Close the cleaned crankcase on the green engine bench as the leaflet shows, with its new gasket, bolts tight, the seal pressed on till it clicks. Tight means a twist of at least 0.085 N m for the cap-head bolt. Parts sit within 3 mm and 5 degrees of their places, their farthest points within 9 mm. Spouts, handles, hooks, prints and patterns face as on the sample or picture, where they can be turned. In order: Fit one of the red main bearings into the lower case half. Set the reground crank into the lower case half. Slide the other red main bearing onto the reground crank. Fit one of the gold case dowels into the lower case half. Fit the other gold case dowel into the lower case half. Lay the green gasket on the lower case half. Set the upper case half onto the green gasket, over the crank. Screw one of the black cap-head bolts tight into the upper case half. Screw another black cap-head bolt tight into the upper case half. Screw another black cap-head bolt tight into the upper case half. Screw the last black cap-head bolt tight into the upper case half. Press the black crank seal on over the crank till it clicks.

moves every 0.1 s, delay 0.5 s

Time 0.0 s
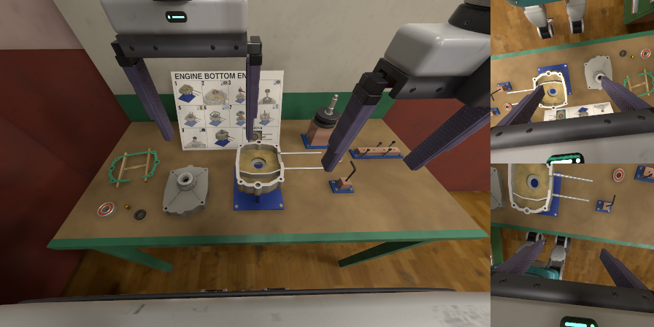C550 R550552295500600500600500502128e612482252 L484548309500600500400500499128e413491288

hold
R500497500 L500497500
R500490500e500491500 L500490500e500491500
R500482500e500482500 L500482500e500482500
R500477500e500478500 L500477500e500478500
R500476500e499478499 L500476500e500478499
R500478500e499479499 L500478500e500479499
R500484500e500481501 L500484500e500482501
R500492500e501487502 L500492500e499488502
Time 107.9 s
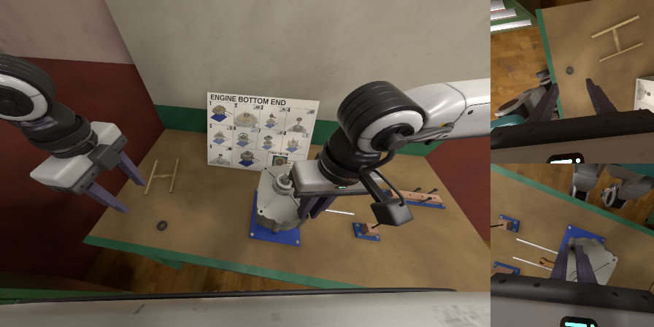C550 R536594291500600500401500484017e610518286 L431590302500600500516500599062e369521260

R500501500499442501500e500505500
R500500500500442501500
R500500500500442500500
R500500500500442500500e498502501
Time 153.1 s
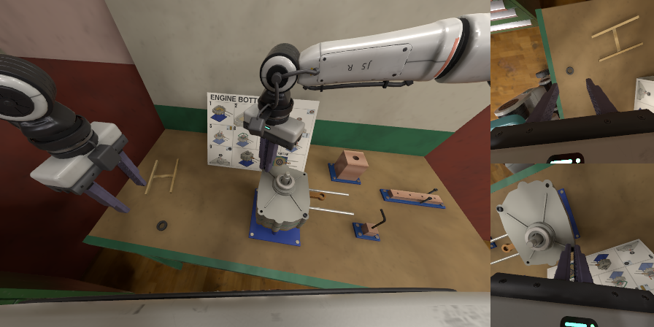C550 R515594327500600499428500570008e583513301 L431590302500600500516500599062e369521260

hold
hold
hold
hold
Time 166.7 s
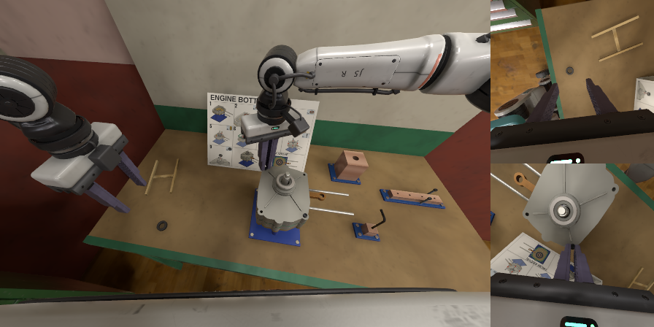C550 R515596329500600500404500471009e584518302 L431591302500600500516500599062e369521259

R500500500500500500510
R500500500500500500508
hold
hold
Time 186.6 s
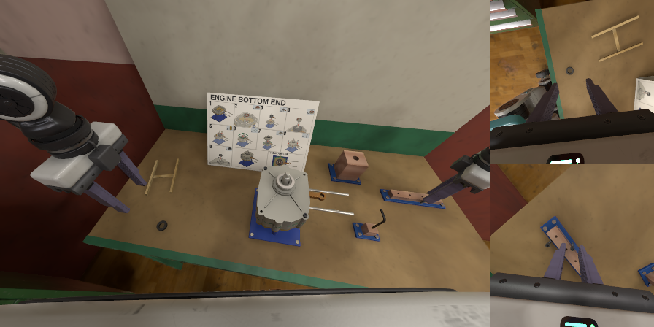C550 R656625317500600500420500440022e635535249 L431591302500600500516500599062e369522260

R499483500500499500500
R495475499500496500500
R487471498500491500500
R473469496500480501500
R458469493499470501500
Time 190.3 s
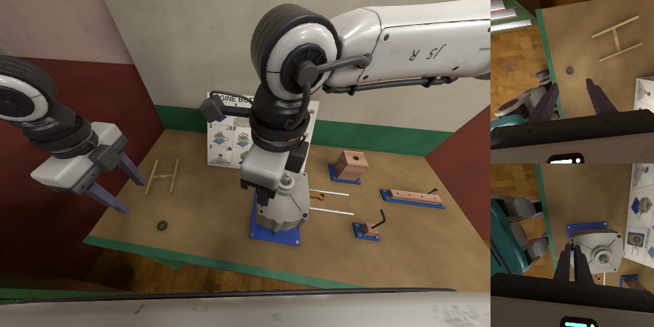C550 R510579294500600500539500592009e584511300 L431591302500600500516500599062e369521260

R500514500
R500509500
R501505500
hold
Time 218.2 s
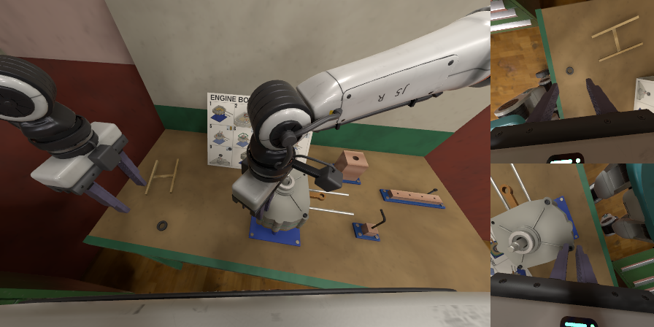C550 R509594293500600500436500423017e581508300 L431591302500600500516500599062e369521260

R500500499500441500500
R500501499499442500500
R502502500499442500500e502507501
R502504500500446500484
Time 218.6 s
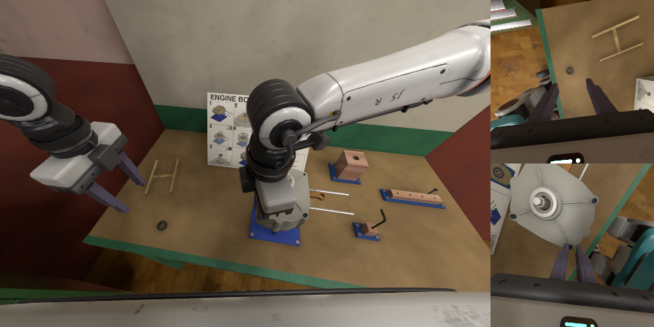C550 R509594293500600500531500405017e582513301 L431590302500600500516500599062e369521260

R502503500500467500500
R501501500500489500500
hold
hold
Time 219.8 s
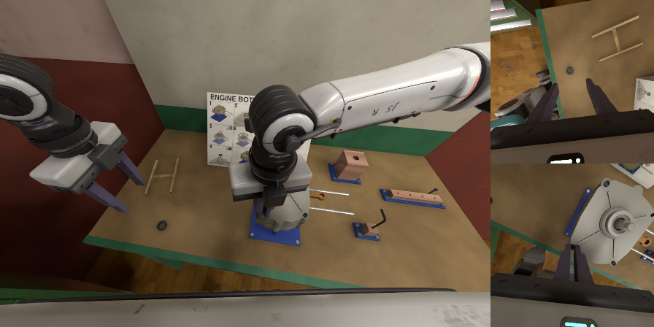C550 R510595293500600500599500514009e583518302 L431590302500600500516500599062e369521259

R498500503500559500500e497490498
R499500503500555500510
R500500502500533500508
R500500501500511500500
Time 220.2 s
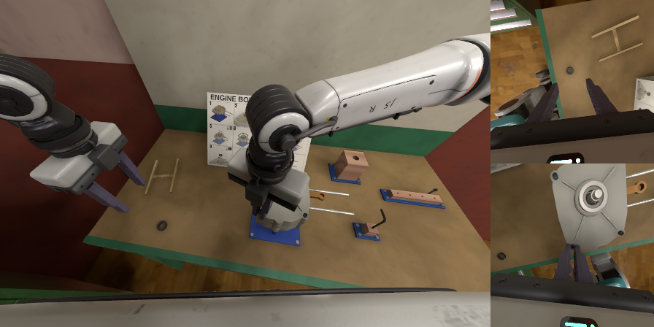C550 R508595293500600500579500439009e582516302 L431590302500600500516500599062e369521260

hold
R500500500500495500500
R500500498500474500500
R501500497500453500500
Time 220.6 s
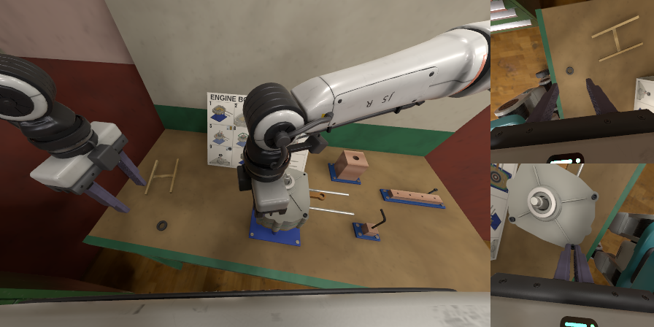C550 R508595294500600500504500400009e580512301 L431590302500600500516500599062e369521260

R501500497500444500500
R502500497500442500500e503506501
R503500498499442500500
R503500498499442500500
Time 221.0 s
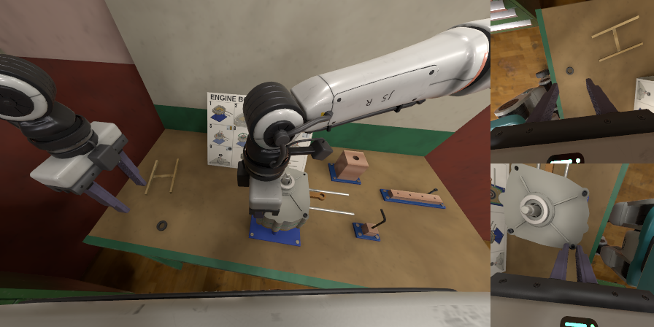C550 R508595294500600500497500400017e581512301 L431590302500600500516500599062e369521259

R503500499500442501500e504507500
R503500500500446501500
R502500500500466500500
hold
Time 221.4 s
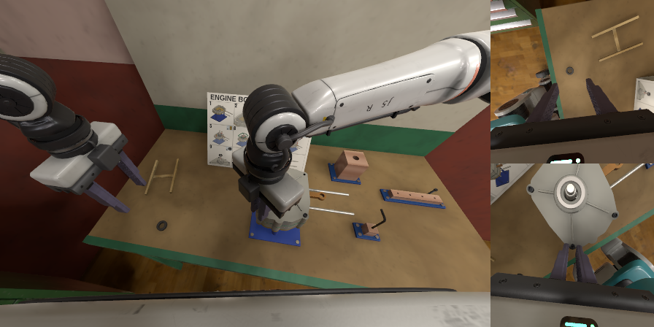C550 R508595293500600500569500428017e581515302 L431590302500600500516500599062e369521259

hold
hold
R500500500500500500484
hold
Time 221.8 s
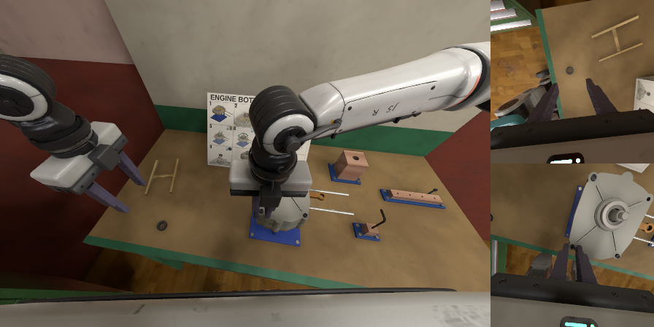C550 R509595293500600500600500497017e584519302 L431590302500600500516500599062e369521259

hold
hold
R499500500500513500500
R498500500500537500500e496492499
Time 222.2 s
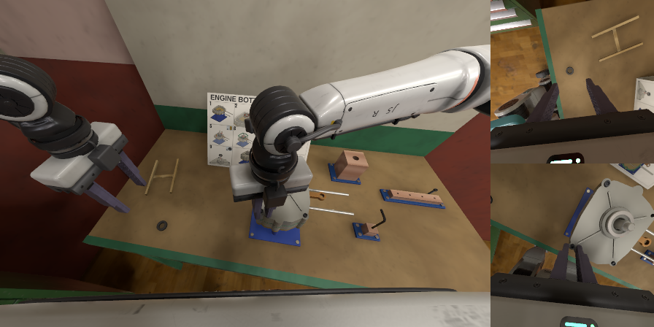C550 R510595293500600500599500516017e584519302 L431591302500600500516500599062e369521259

R497500500500553500500
R497500501500558499500
R497500502500559499500
R498500503500559500500
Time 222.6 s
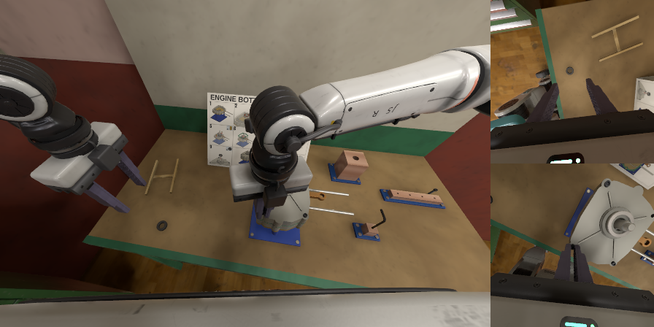C550 R510595293500600500599500514008e584519302 L431591302500600500516500599062e369521259

R498500503501559500500e498490498
R499500503501559500500
R500500503500546500500
R500500502500523500500
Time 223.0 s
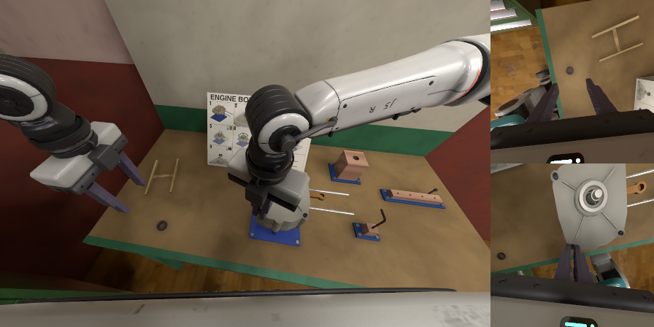C550 R508595293500600500579500439008e582516302 L431590302500600500516500599062e369521259

hold
hold
hold
hold
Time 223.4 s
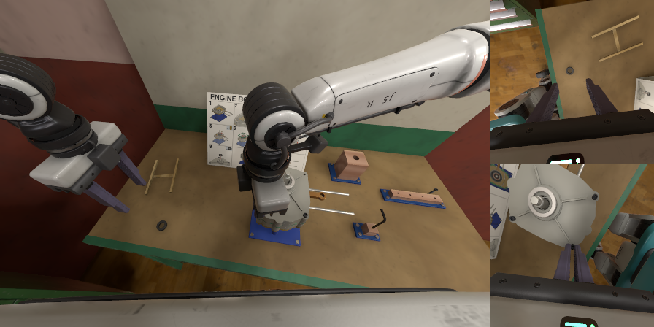C550 R508595294500600500514500401009e581512302 L431590302500600500516500599062e369521260

hold
R500500501
hold
hold
R500500501500500500510
R500500501500500500508
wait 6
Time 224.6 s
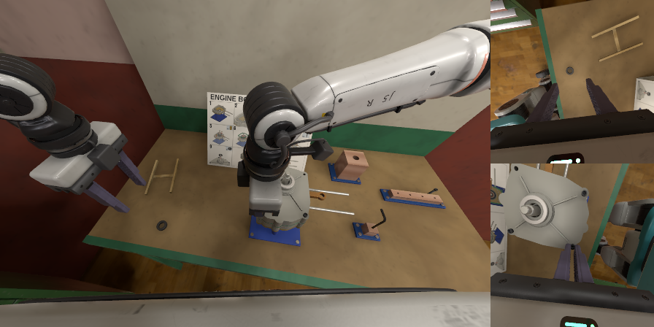C550 R508595294500600500495500400009e581512301 L431590302500600500516500599062e369521260

hold
R500500499500478500500
R500500497500457500500
R501500497499450500500e501504501
R502500497499449500500
R502500498500449500500
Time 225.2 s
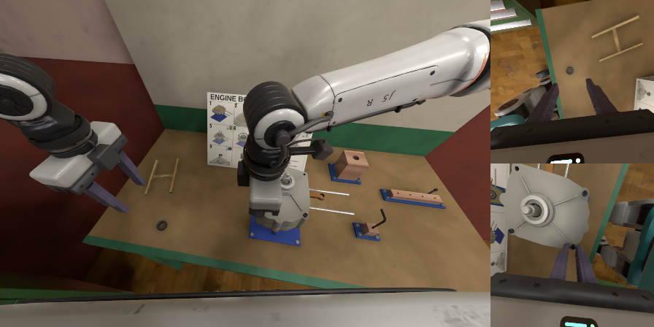C550 R508595295500600500494500400017e581512301 L431590302500600500516500599062e369521259

R502500498500449500500
R502500498500449500500
R503500499500453500484e503504500
R502500500499471500500
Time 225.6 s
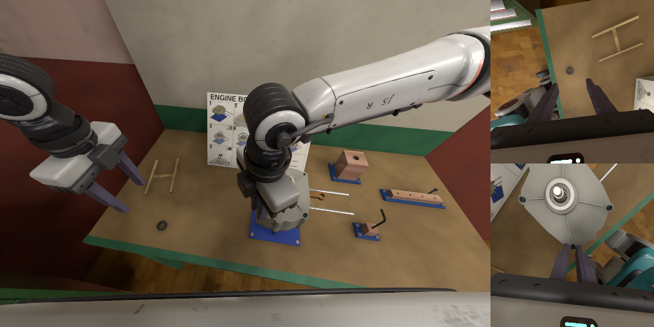C550 R508595294500600500554500416017e581514302 L431590302500600500516500599062e369521259

R500500500499490500500
hold
hold
hold
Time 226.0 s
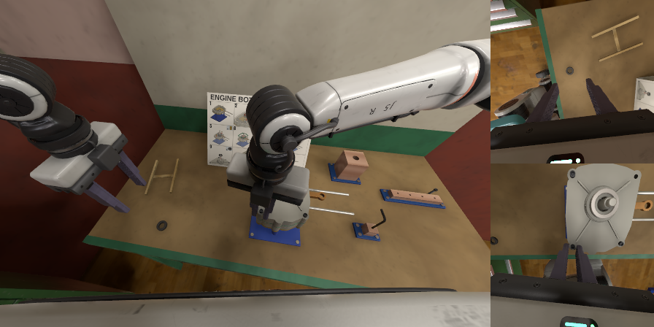C550 R509595293500600500597500477017e582518302 L431590302500600500516500599062e369521259

R500500500501504500500
R499500500501522500500
R497500500500541500500
R497500501500550500500e496491499
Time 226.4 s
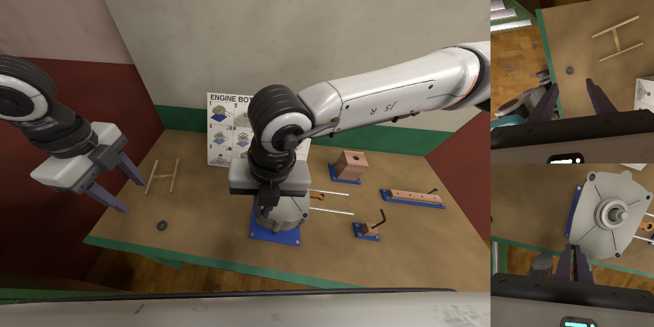C550 R509595293500600499600500495008e583518302 L431591302500600500516500599062e369521259

R497500502500552500500
R498500503500552500500
R498500503500552500500
R498500503500552500500
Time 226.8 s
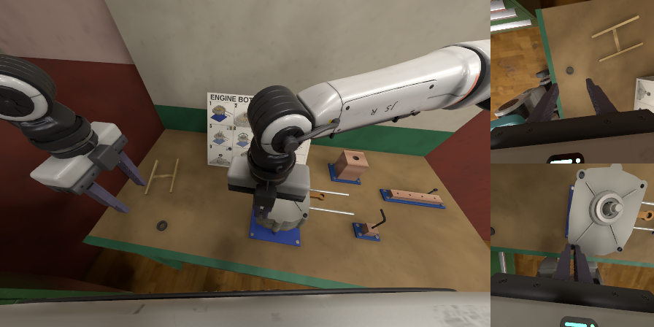C550 R509595293500600500596500472008e583518302 L431591302500600500516500599062e369521260

R498500503501548500500e497491498
R499500503501530500500
R500500502500511500500
hold
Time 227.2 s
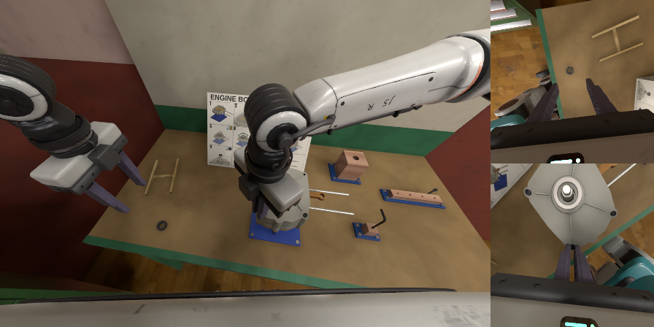C550 R508595294500600500548500412008e581515302 L431590302500600500516500599062e369521260

hold
R500500501500500500510
R500500501500500500508
hold
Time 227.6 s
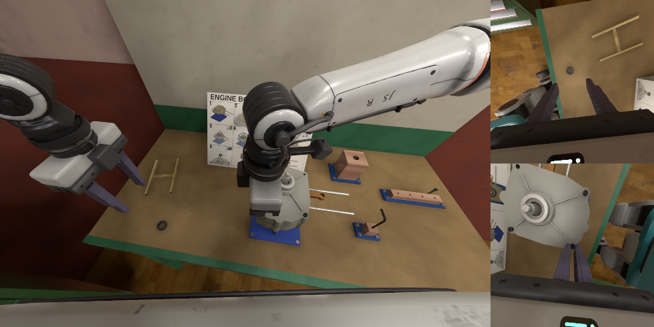C550 R507595294500600500497500400009e580512301 L431590302500600500516500599062e369521260

hold
hold
hold
hold
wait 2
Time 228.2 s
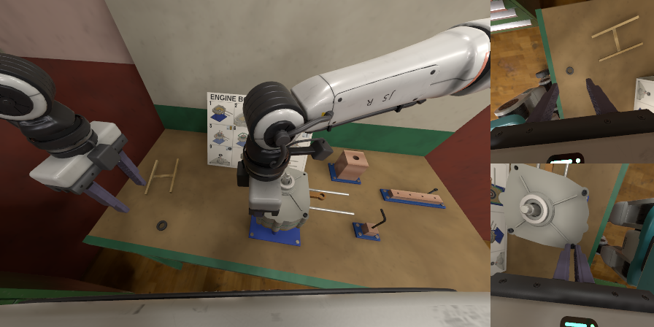C550 R507595295500600500494500400017e581512301 L431590302500600500516500599062e369521260

hold
R501500499
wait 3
R500491500
R504481501
R517474503500501500500
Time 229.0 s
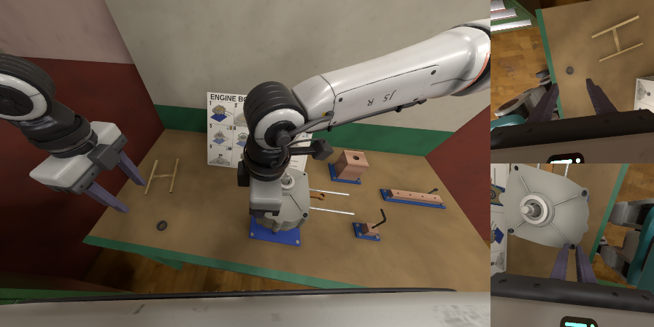C550 R508595294500600500495500400017e581512301 L431590302500600500516500599062e369521259

R531471506500502500500
R545477509500502500500
R554486511499502499512
R558493511499503499500e551509468
R558498511500503499500e549512464
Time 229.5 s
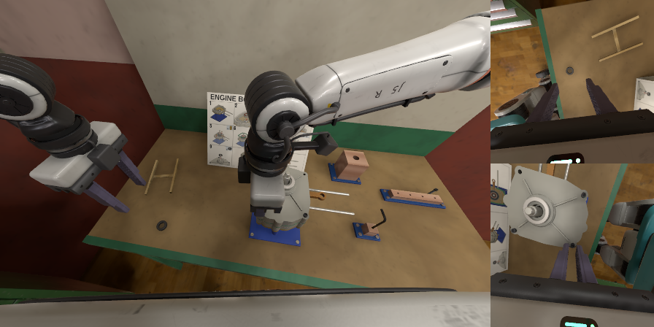C550 R508592294500600500495500400017e582510300 L431590302500600500516500599062e369521259

R559502512500503499500e544514461
R559504512500503499500
R559506512500502499500
R559508512500502499500
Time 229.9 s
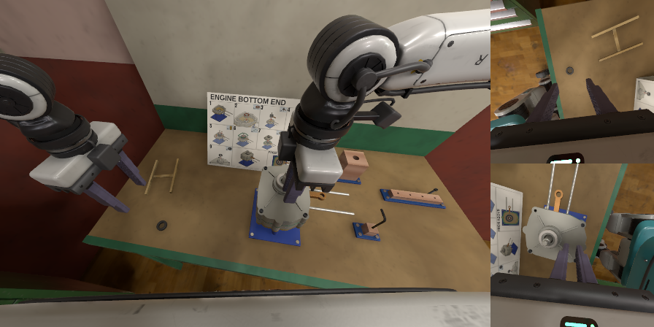C550 R527581298499600500491500400017e602509290 L431590302500600500516500599062e369521259

R559510512500503499500
R559511512500503499500
R559512513500503499500
R559513513500503499500
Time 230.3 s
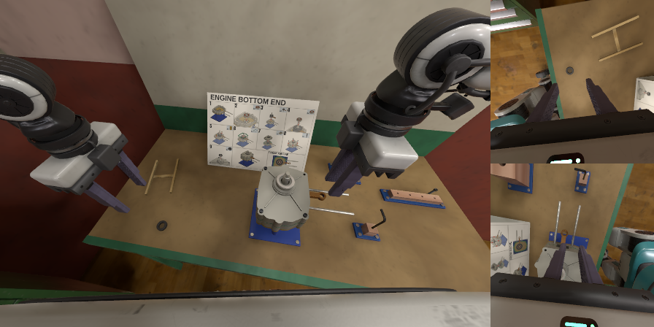C550 R553581303499600500487500401029e622516272 L431590302500600500516500599062e369521259

R558513513500503499500
R558514512
R558516512501502498500
R558517513501503498500
